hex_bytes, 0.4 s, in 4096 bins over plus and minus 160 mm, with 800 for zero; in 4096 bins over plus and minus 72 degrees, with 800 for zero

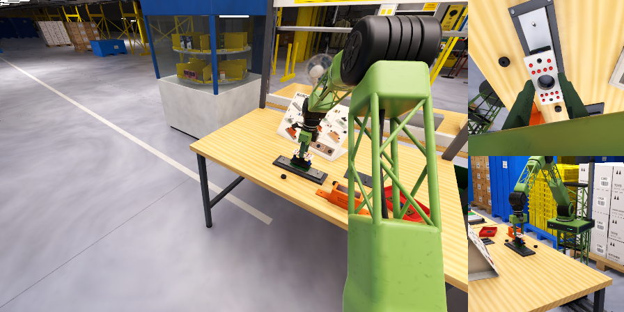R 347 563 807, 0 100 0, 62 0 78, 43. Base. Camera 666, 0 58 82, 100 0 0

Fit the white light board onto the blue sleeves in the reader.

7FF8008B2800800800A21800800800
